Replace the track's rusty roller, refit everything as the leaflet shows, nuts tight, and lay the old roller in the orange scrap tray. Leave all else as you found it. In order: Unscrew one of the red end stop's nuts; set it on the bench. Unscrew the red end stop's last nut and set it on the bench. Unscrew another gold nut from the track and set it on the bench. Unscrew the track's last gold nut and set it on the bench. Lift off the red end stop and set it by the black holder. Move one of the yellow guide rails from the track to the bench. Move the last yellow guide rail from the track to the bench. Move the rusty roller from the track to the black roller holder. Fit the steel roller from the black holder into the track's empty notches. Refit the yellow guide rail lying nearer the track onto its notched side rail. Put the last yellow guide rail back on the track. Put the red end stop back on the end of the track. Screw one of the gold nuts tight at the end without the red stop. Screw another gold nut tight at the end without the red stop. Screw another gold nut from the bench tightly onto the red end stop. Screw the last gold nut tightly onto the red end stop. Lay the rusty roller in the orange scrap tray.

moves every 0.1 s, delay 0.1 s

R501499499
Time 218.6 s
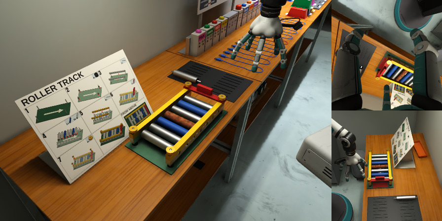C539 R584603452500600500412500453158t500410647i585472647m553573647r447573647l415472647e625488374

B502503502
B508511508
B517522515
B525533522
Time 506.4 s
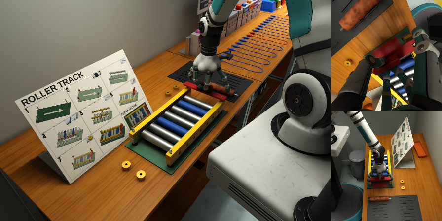C539 R540642464500600500441500419010t500486647i589471645m507510646r492509647l411471645e562502402

R501507500
R501507499
hold
hold
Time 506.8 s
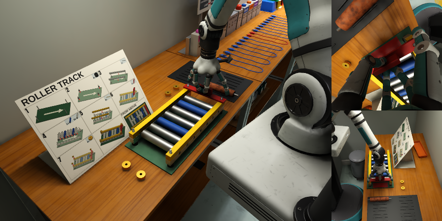C539 R540644464500600500441500419010t500486647i589471645m507510646r492509646l411471645e561503403

hold
Rt500524483m500484492
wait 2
Rt500513493m499493497r502492496
Rt500500501m500499500r500499500
Rt500499500m501500500r499500500
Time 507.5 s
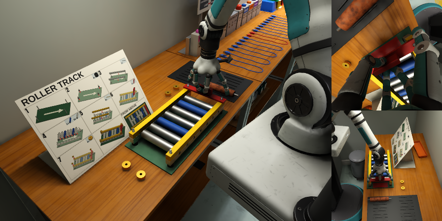C539 R540644464500600500441500419011t500486647i589471645m507511646r492510647l411471645e561503403

Rt500499500
R501500500t500499499m501500499r499500499
Rm501500499r499500499
Rt500496499i502499499m504504499r496504499l498499499
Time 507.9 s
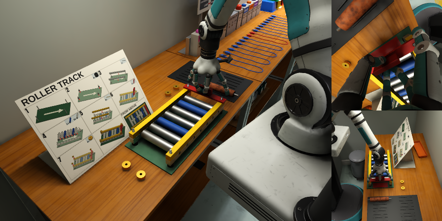C539 R540644464500600500441500419015t500483647i589471645m508512646r492512647l411471645e561503403

Rt500491499i512496493m507508500r493509499l488496493
Rt500492500i516495490m507509501r493509500l487495492
Rt500496500i516495489m504505501r496506501l487496492
Ri512496491r499502501l488496491
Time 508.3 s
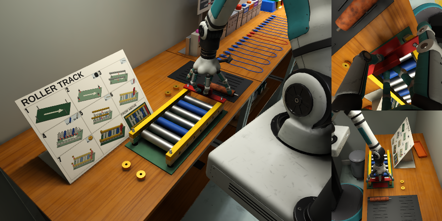C539 R540644464500600500441500419033t500475647i603467637m514520646r485520646l399467639e561503403

Ri509497493l489496491
Ri506498495
Rl495498496
hold
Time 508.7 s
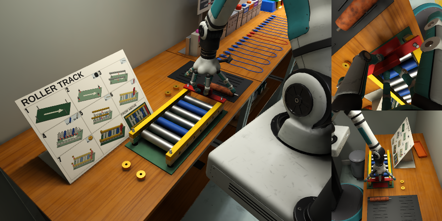C539 R540644464500600500441500419033t500476646i612464630m514520646r485520647l387463629e561503403

Rl499500499
R500496499i501500499
R500489498
R495482493
R488476485
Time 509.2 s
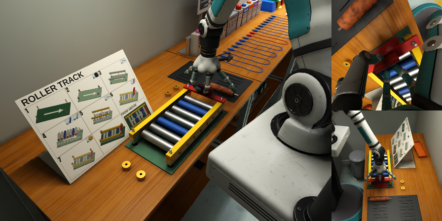C539 R539640463500600500441500419033t500476646i613464629m514520646r486520647l388463629e562501400

R485478482
R487486484
R492494490
R497497496
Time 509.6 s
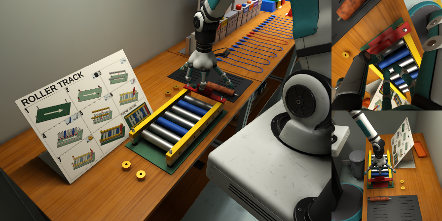C539 R533634457500600500441500419033t500476646i613464629m514520646r486520647l387463629e561497393

R500499499
hold
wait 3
R502499500
hold
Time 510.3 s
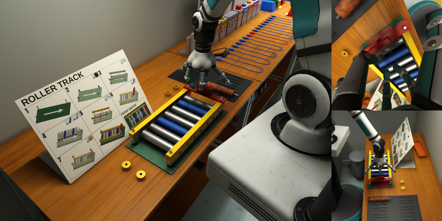C539 R534634457500600500441500419033t500476646i613464629m514520646r486520647l387463629e561497393

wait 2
Rt500497501i499500501m502502501r498502501l501500501
Rt500481505i492502506m511515505r489515505l507502506
Rt500461506i483505513m525534506r475534506l517506513
Rt500447501i477508515m533546500r467546500l523508515
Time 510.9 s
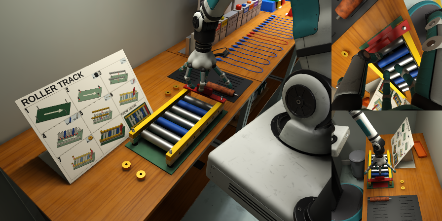C539 R534634457500600500441500419067t500458651i606465634m524533651r476533652l393465634e561497393

Rt500454495i479507512m529540495r471540495l521507512
Rt500470494
Ri494502503m508511496
hold
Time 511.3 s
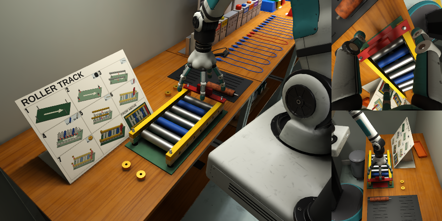C539 R534634457500600500441500419158t500411647i586472646m552571647r448571647l413472646e561497393

hold
hold
R501494500500502500500t500507500i496501500m498497500r502498500l504501500
R500488499500505500500t500511500i493502500m496494500r504495500l508502500
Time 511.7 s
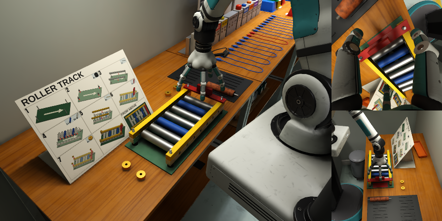C539 R534633457500600500439500421158t500413647i584473647m552571647r448571647l416473647e561496393

R497482495500508500500t500511500i490503500m494492500r506492500l510503500
R493480491500511500500t500509500i490503500m494492500r506491500l510503500
R488486485500511500500t500506500i490503500m493492500r506491500l510503500
R484495481500510500500t500505500i490503500m493491500r506491500l510504500
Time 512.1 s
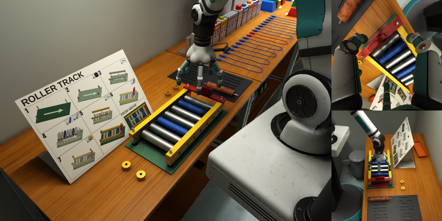C539 R531626453500600500429500429137t500424647i573476647m545562647r455562647l427476647e562493387

R482501479500509500500t500505500i489504500m493491500r507492500l511504500
R481503480500508500500t500505500i489504500m494491500r507492500l511504500
R482504479500508500500t500506500i489504500m494491500r507491500l511504500
R483504479500507501500t500507500i489503500m493491500r506491500l511503500
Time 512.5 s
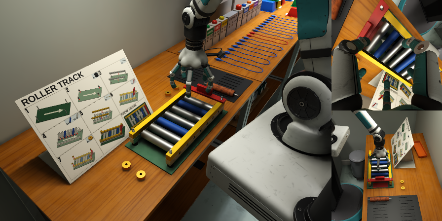C539 R522628444501600500421501439115t500431647i560481647m537551647r463552647l440481646e559492383

R483504479500507501500t500508500i489503500m493491500r506491500l511503500
R482504479499508500500t500509500i489503500m493491500r506491500l512504500
R482504479499508500500t500509500i489504500m493490500r507491500l511504500
R482504479500507501500t500509500i489504500m493490500r507490500l511504500
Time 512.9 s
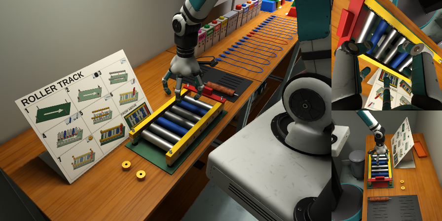C539 R514630436501600500414501448091t500441647i547484647m529541647r470541647l453485647e556492381

R483504479500507501500t500509500i488504500m493490500r507490500l511504500
R483503479500508500500t500510500i488504500m493490500r507490500l511504500
R482503480500508500500t500510500i488504500m493490500r507490500l511504500
R482504480500507501500t500511500i495502500m497495500r507491500l510503500
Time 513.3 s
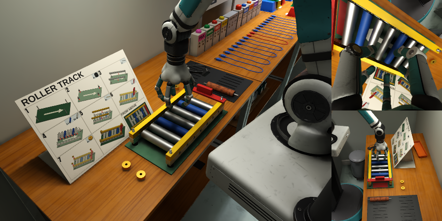C539 R506632427501600500409501459065t500453647i534489647m521529647r478530647l466489647e553492378

R483504479499507501500t500511500i495502500m497495500r504495500l505501500
R483504479499508501500t500511500i496501500m497496500r503496500l504501500
R482504479500508500500t500508500
R482504480500508500500t500507500
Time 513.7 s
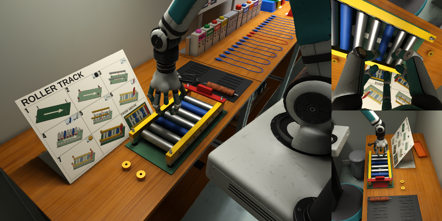C539 R498634418501600500405501469047t500466647i529491647m518524647r483524647l472491647e549493376

R483503480500507501500t500504498i496501498m498497498r502497498l504501498
R483503480500507501500t500504500i499500500m500500499r500500499l501500500
R483504479500508500500t500502500l499500500
R483504479499508500500
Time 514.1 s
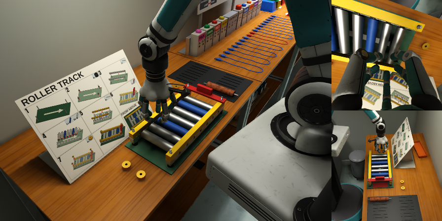C539 R490636409501600501402501480041t500471647i527491647m517523646r483523646l474491646e544494374

R483504480499507501500
R483503480500507501500
R482503479500508500500
R482504479500508500500
